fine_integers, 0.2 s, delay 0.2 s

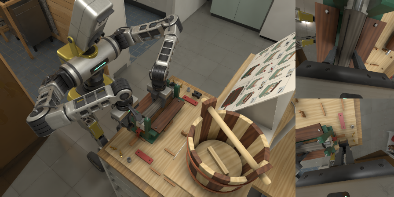R 426 -141 1149, 0 0 -100, 4 -100 0, 9. L 416 86 1041, 0 0 -100, 100 4 0, 47. Base. Camera 819 -457 1932, -41 47 -79, 77 64 -2
42619,-14118,114856,-31376,-653,37,857,41627,8617,104125,-21786,-22618,-74,4721,0,0,0

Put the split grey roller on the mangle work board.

42617,-14108,114871,-31376,-653,37,28,41661,8632,106285,-21789,-22616,-81,3747,-8,-14,-4
